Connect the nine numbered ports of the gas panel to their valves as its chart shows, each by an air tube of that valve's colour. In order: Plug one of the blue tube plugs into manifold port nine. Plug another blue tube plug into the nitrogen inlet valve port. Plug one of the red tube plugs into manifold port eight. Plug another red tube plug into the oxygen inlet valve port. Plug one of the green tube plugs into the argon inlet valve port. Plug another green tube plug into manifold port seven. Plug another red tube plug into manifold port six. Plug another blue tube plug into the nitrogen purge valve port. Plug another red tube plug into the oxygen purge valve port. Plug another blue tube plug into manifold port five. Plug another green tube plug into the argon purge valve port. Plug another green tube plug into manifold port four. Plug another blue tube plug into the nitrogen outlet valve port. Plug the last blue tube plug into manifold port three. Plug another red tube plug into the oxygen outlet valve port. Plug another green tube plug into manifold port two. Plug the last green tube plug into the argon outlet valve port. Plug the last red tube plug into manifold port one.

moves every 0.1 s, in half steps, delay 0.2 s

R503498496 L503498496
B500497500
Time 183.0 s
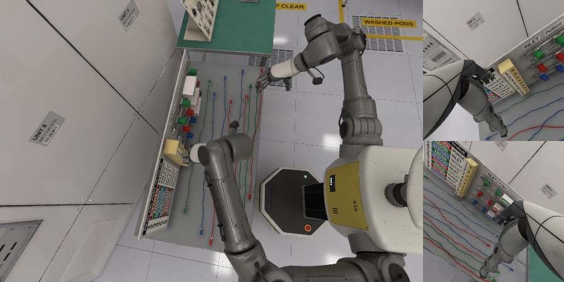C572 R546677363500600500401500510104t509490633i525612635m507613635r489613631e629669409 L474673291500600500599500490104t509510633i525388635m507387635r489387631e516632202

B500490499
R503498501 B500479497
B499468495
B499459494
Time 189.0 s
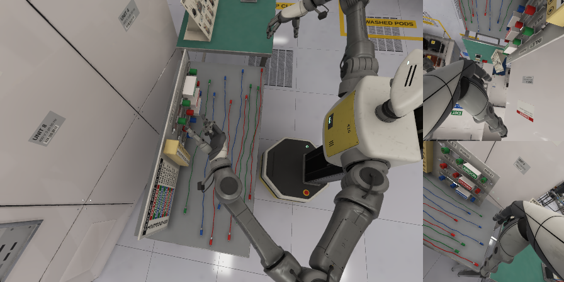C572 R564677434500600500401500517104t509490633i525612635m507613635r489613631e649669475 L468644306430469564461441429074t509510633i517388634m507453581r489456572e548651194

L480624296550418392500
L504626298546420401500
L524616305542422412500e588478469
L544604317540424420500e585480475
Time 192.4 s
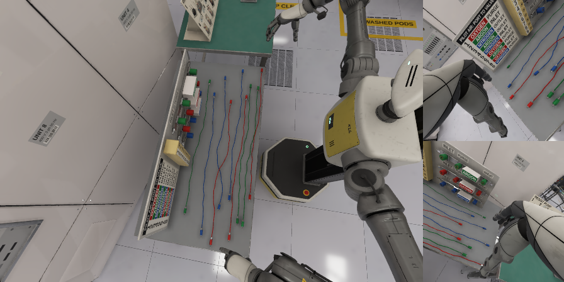C572 R563677429499599489403502523104t509490633i525612635m507613635r489613631e649669475 L502712198496599490591500459074t509510633i517388634m507453581r489456572e609636175

R495502455458524498500
R493500451454526496500
R491500448448528493500e502498499
R490498446443532488500e502496499
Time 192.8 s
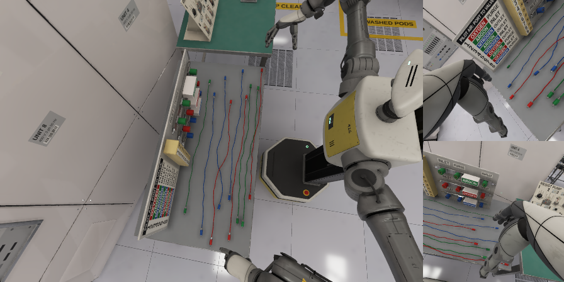C572 R561678421497595468406508533104t509490633i525612635m507613635r489613631e649669475 L502712198496599490591500459074t509510633i517388634m507453581r489456572e609636175

R492494445439536486500e501496497
R492488445435540482500
R490488449432542476500
R489486451429546471500
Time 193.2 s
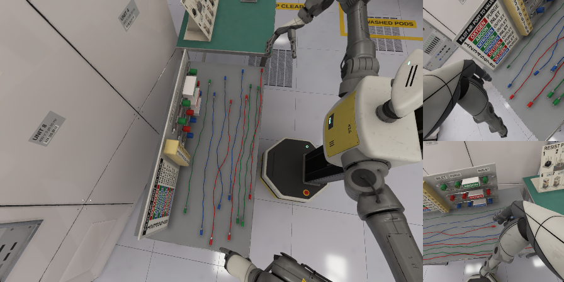C572 R558677407490573432418533547104t509490633i525612635m507613635r489613631e650668475 L502713198496599490591500459074t509510633i517388634m507453581r489456572e609636175

R487484457426548466500
R486482462422550459500
R484484468419552454500
R484488475418554447500
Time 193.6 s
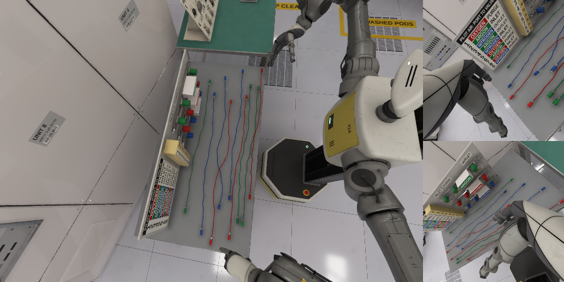C572 R555673395475534410445572543104t509490633i525612635m507613635r489613631e650667474 L502713198496599490591500459074t509510633i517388634m507453581r489456572e609636175

R481490483417554441500e500502500
R480494488415554435500e499504503
R481502495414554432500e502502499
R481508499413554427500e504500500
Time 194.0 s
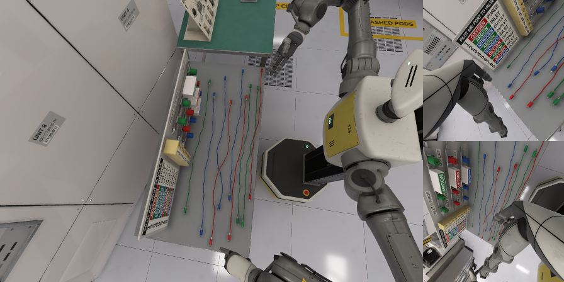C572 R549668389444496417490599502104t509490633i525612635m507613635r489613631e650667474 L502712198496599490591500459074t509510633i517388634m507453581r489456572e609636175

R469498515412548441500e507512501
R448462543411548476500e512536500
R429432581411556501500e513556502
R423438621413564505500e508568502
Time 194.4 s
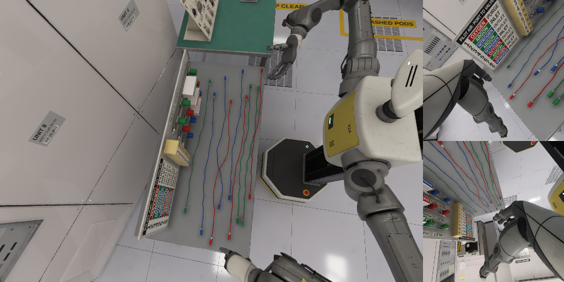C572 R542668391413488451524576439104t509490633i525612635m506613635r489613631e651667474 L502713198496599490591500459074t509510633i517388634m507453581r489456572e609636175

R429474647419568495500
R439522660426570482500e503574496
R453568657433570474500e499574494
R471618645441568460500e498570492
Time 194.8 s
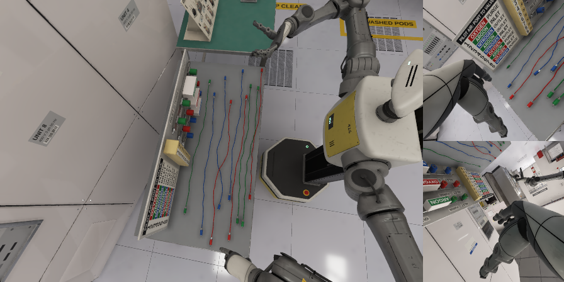C572 R526657416403477506489524404104t509490633i525612635m506613635r489613631e653679474 L502713198496599490591500459074t509510633i517388634m507453581r489456572e609636175

R491650622447562450500e495564491
R511674593453552441500e494562490
R530684561458544434500e490556490
R536640532454542443500e477546492 L502498499
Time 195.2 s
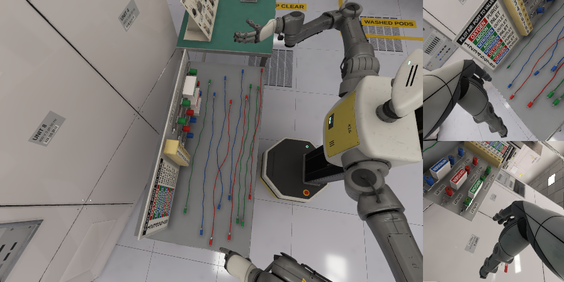C572 R518681448416516552446491416104t509490633i525612635m506613635r489613631e653693473 L502713198496599490591500459074t509510633i517388634m507453581r489456572e609636175

R530568513445546462500e463536495
R522518502441550476500e451528498
R519502494443548479500e449524499
R521500488451544482500e448520497
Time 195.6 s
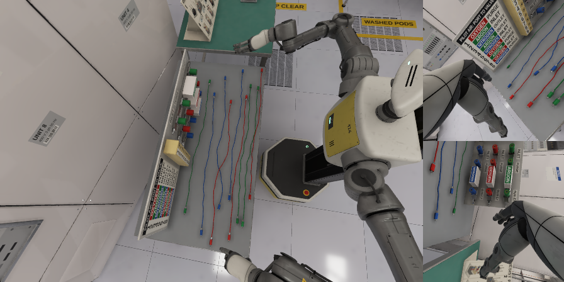C572 R526712457450564559419491441104t509490633i525612635m507613635r489613631e649703471 L502712198496599490591500459074t509510633i517388634m507453581r489456572e609636175

R521498484456540483500e452516497
R520498482462536485500e457516497
R520496482468532484500e461510499
R520496482473526485500e461510496
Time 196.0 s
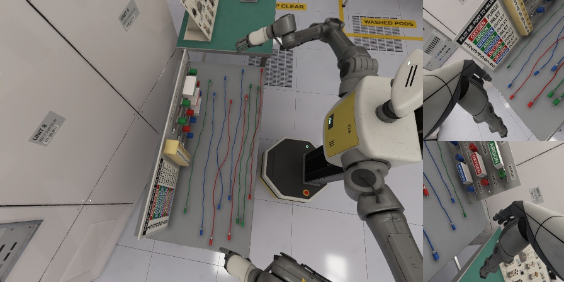C572 R531714454478588542404487475104t509490633i525612635m507613635r489613631e640708470 L502713198496599490591500459074t509510633i517388634m507453581r489456572e609636175

R517494486479522487500e469506499
R515494487482520489500e471504498
R513494490486516492500e478504498
R511496491490512494500e483504498
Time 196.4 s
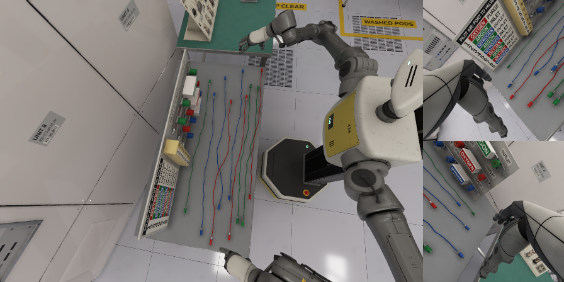C572 R535713450494597525400495497104t509490633i525612635m507613635r489613631e632711470 L502713198496599490591500459074t509510633i517388634m507453581r489456572e609636175

R509496495495508496500e488502500
hold
R502498499
hold
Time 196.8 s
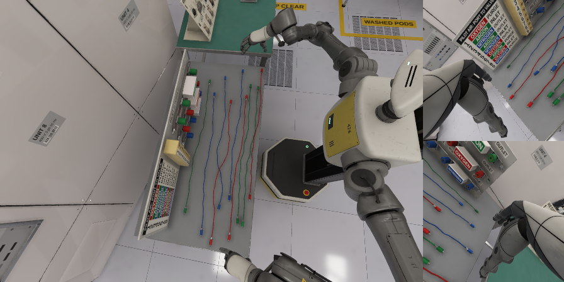C572 R537713448501598518400500507104t509490633i525612635m507613635r489613631e629711469 L502713198496599490591500459074t509510633i517388634m507453581r489456572e609636175

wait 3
R503498501
R505498502
hold
hold
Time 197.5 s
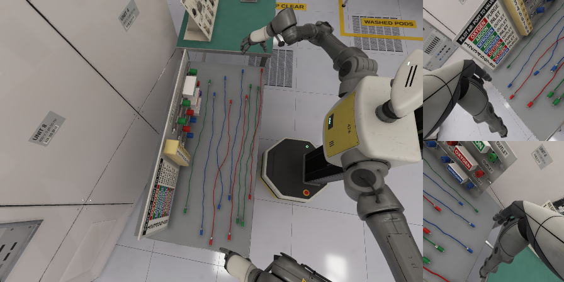C572 R537713448501598518400500507104t509490633i525612635m507613635r489613631e628711469 L502713198496599490591500459074t509510633i517388634m507453581r489456572e609636175

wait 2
Ri498500500m499486500r500495501
Ri495500500m498458489r499471498
Ri493500500m500441463r499437474
Ri494500499m501455449r500440447
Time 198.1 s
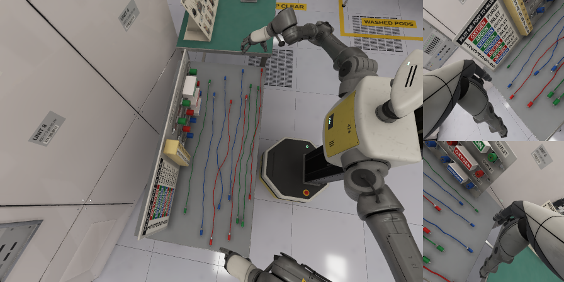C572 R538713448501598518400500507104t509490633i524612635m506609635r489612632e629711469 L502713198496599490591500459074t509510633i517388634m507453581r489456572e609636175

Rm502480461r505468450
hold
Rm500499495r500499492
Rm500500498r500501494
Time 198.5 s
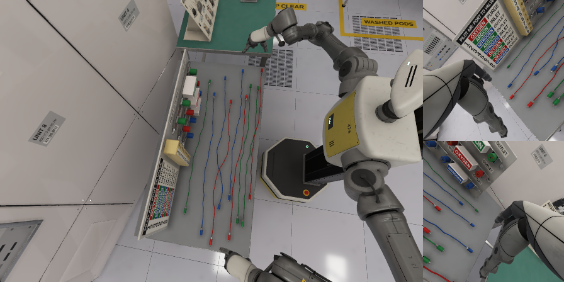C572 R538713448501598518400500507072t509490633i517609635m506548585r489543583e629711469 L502713198496599490591500459074t509510633i517388634m507453581r489456572e609636175

R497504499t501505501i499500500 L497504502498498501500t501495501i500503501
R484518500506500499500t501508501i499497500 L483518507492496502500t501492501i499506501
R466536501513500499500t502510501i500494500 L468536516483492503500t502490501i500509501
R450554501521500500500t502510500i501491500 L451554523478490506500t502490500i500509500
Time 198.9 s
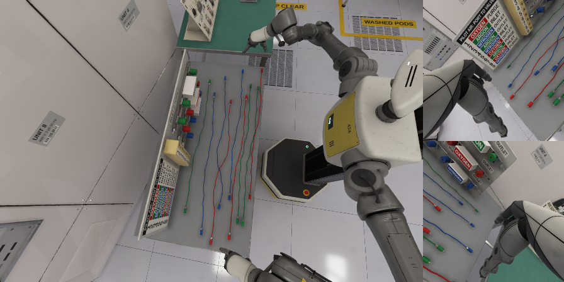C572 R537713448501598518400500507070t509491633i516607636m506547580r489543572e629711469 L501713198495599490591500459072t509509633i517389635m507453581r489456572e608637175

R441564501525500500500t501509500i500491500 L440564529474488507500t501491500i500509500
R438568500527500499500t502509500i500491500 L436568529471488509500t502491500i500510500
R438568500527498499500t502509500i500491500 L436566529471486509500t502491500i500510500
R440568499527498499500t501509500i500491500 L436566529471486509500t502491500i500510500
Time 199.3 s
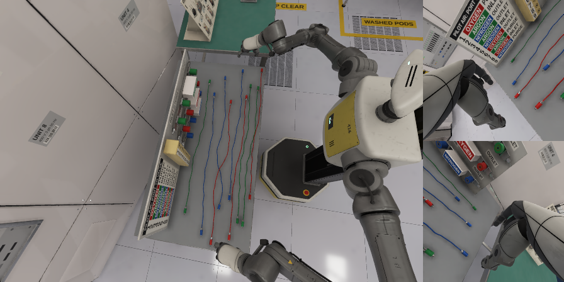C572 R529721448502596528400500508053t511503634i516599636m506547580r489544571e622714468 L493721201494597478593497464054t511497634i516400636m507453581r489456572e595644174

R441568501528498500500t502509500i500491500 L436568529469486510500t502491500i500510500
R439568502528500500500t502509500i500490500 L436568529469488510500t502491500i500511500
R438570500528500500500t501508500i500490500 L438568528471488509500t501492500i500511500
R438570500527498499500t501507500i500489499e468522479 L438568528470486508500t501493500i500511500e403590552
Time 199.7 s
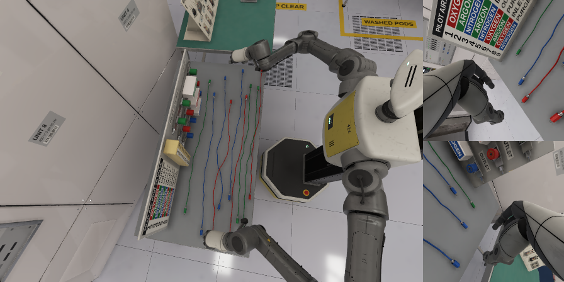C572 R516736449504588546400501507036t513514634i516587636m506547580r489544571e611719463 L479736206492590458597496475037t513486634i516413636m507453581r489456572e575660176

R444570502525498500500t501508500e456530463 L441568526470488508500t501492500i500506500e410584560
R455568502522500499500t500501499i500495499 L452566525473490508500t500496500i500504499
R471564498516498500500t501516496i502481495m500500498r500500498 L468564516479492507500t501484496i502520494m500500498r500500498
R488550500513498502500t500501500i500499500m500501500r500499500 L486552508487494505500t500499500i500502500m500499500r500501500
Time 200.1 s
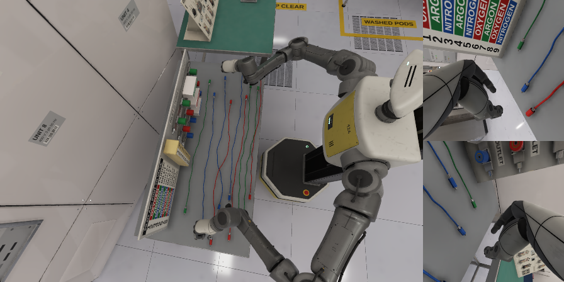C572 R501752451505576564400500507018t514526634i516573635m506547580r489544571e601725456 L464752211493577437599498486018t514474634i516427636m507453581r489456572e556678185

R500534500t500501501i499503501m500500501r500500501 L501534502492496502500t500499501
R504516500t499503500i500498500m500500501r500500501 L504514500t500490498i501507498m500500499r500500499
Rt502523492i504477491m500500497r500501497 Lt500500501i499497500m500501500r500499500
R502500499500500500500t500500501i500503501m500500501r500501500 Lt499503501i499495501
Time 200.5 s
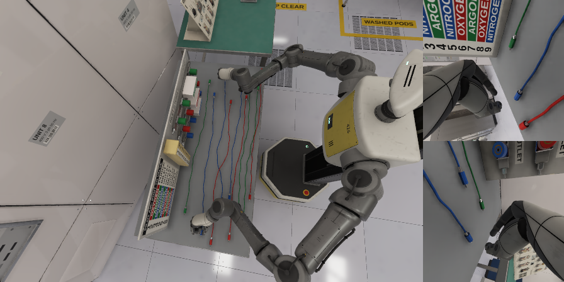C572 R497762451505570571400500507010t515531634i517567635m507547580r489543571e599730451 L459763213494570429600499491010t515468634i517433635m507453580r489457571e548690192

Rm500500501r500500501 Lm500500501r500500501
Rt498490503
R501502502503500501500 L503504501497500502500
R503514501509500500500 L503516501489502501500
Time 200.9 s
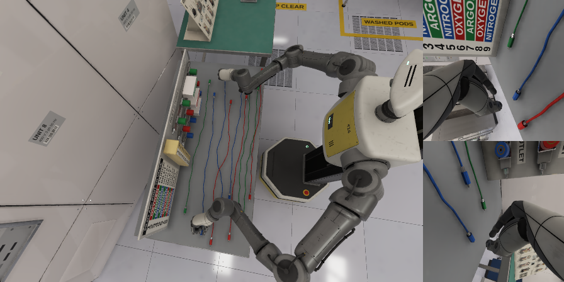C572 R497763451505570571400500507004t516536634i517565635m507547580r489544571e599731451 L459763213494570428600499491009t516468635i516431635m507453580r489456571e548690193

R502530499518498499500i499501500 L502530503482502501500
R503544496527498499500 L502542503474500503500
R503552496529498498500 L503552505472500504500e473548542
R503550496524498498500 L503550505477502504500
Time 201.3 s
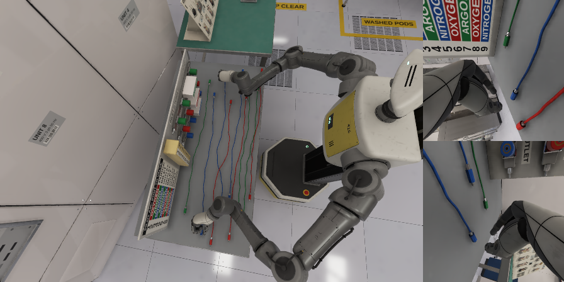C572 R497765451505567574400500507010t515532634i517569635m507547580r489544571e599732449 L459766213493566425600500490010t515468635i516431635m507453581r489456571e547693195

R502540499516498500500 L502538503485502502500
R504530500 L503528501491500500500
R504518500e494502494 L503518501
R502508499 L503508501
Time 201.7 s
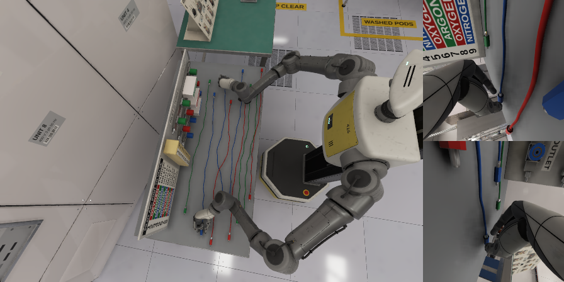C572 R497775451505552585400500505010t515532634i516569635m507547580r489544571e597737445 L459776214491552415599500490010t515468635i516431635m507453581r489456571e543702202

hold
hold
Rt500503500i500497500 Lt501496500i500502500
Rt501505500i501495500 Lt501493500i500505500
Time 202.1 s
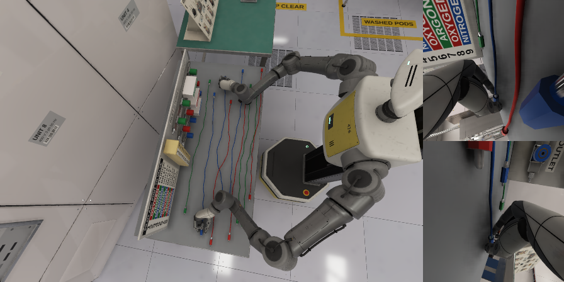C572 R497778451504550587400499505011t515531634i516569635m507547580r489544571e597737444 L459778214491549413600500490010t515468635i516431635m507453581r489456571e543704203

hold
Rt501506500i501493500 Lt502492499i501506500
Rt501507500i501493500 Lt502491499i501506500
Rt501507499i501492499 Li501507500
Rt501508499i501490499 Lt501492499i501508499
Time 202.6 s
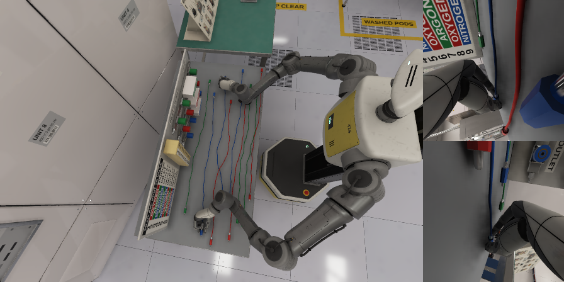C572 R497778450504550587400499505007t516534635i516567636m507547580r489544571e597737444 L460778214491549413600500490006t516465635i517434636m507453581r489456571e543704203

Rt501509499i501491499 Lt501493498i501506498
Rt501507498i501493498 Lt502484494i503514494m500500497r500500498
Rt502515495i503485494m500500498r500500498 Lt503476491i504522491r500500497
Rt503524490i504478490m500500496r500500497 Lt503473490i504524490m500500496r500500497
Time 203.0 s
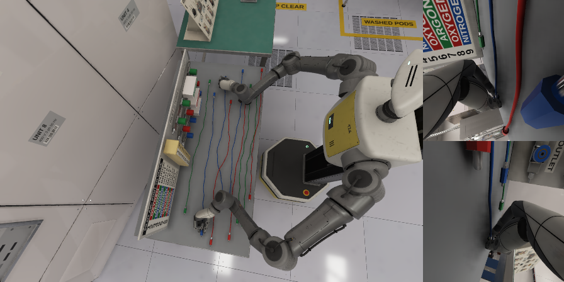C572 R497778450504550587400499505002t516536636i517562637m507547580r489544571e597737444 L459778214491549413600500490002t516463636i517437636m507453580r489456571e543704203

Rt503527489i505476488r500500497 Lt503475490m500500497r500500497
R503498501t503524490m500500497r500500497 L504498503t503475490m500500497r500500497
R502476499t502523491m500500497r500500497 L503480505503502498500t503476490i501524489m500500497r500500497
R499454487499496498500t502521492i504476490m500500497r500500497 L504462516503508498500t503477491m500500497r500499497
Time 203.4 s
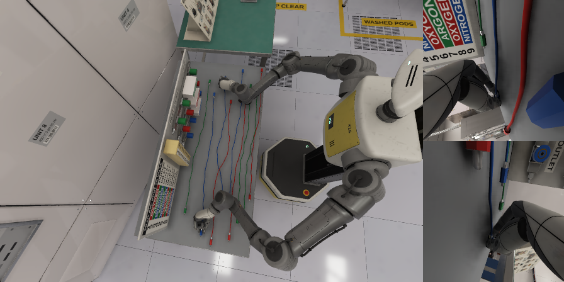C572 R497778450504550587400499505000t517539634i517562636m507547576r489544568e597737444 L459777213491549413600501490000t517460635i521438636m507453576r489456567e543704203

R498442455500482500500t501515495i503483494m500500497r500500497 L512448537502522499500t503477491m500500497r500499497
R498448430500472500500t501511497i501487496m500500497r500501497 L519454558500532500500t503481493i504519493m500500497r500499497
R495462418498466501500t501512497i499486495m500500497r500501497e495488507 L518468565500536500500t502485495i502515495m500500497r500499497e504474486
R492472415498464501500t502515495i502483493m500500497e494488506 L517480566500538500500t503482494i503518493m500500497
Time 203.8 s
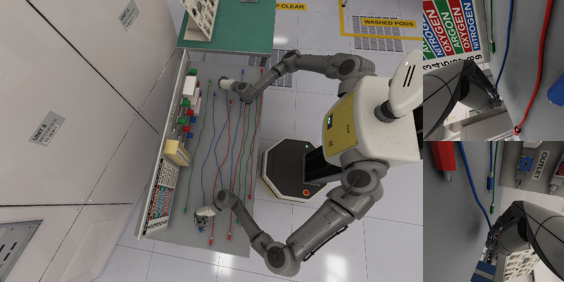C572 R496769444497550586400500496000t517539634i519562637m507547572r489544564e597735446 L460770219482550415598500480000t517461635i517438636m507453572r489455563e544700200

R492476415500464500500t502518494i503481493m500501497r500501498e492492502 L517484566500538500500t503480493i503521492m500499498r500499498
R493476414500464500500t503521493i504480492e488494500 L517484566500538500500t503478492i504523491m500499498r500499499
R493474414500464500500t503523492i504478491r500501499e487492501 L516482565500538500500t503476490i503525489
R491476414500464500500t503525490i502475489r500501499e486490499 L517484566500538500500t503476490
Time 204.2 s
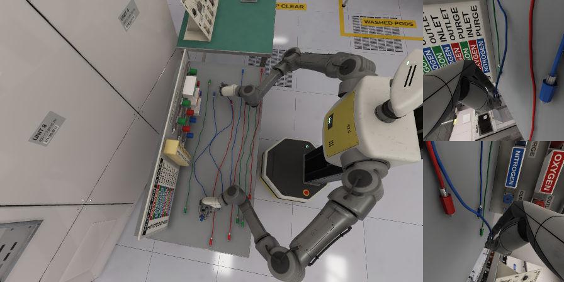C572 R494764428478550583403500474001t516538635i518561636m507548569r489545562e597733448 L462766232463550422590500457000t517461635i518437636m507452569r489454560e546695197

R491478414498464501500t503524491e482490496 L515484567502538499500t504476490
R490480412498464501500t503524490 L513486568502538499500t504476491
R487480411500464500500t504524491 L511488569500538500500
R483484409500464500500t503524491 L511490572500538500500
